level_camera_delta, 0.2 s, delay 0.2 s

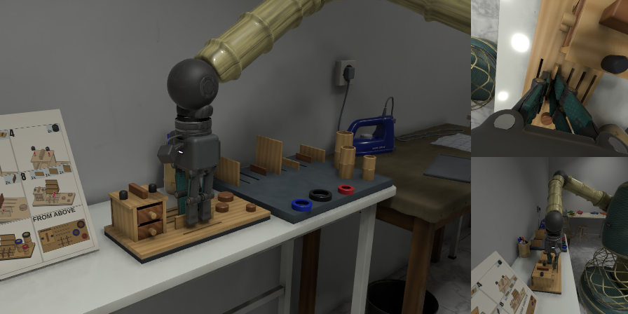R -68 336 792, 1 100 0, -65 1 76, 12. Camera 377, 1 28 96, 100 -2 0

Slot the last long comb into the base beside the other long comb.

R505460509500504500505
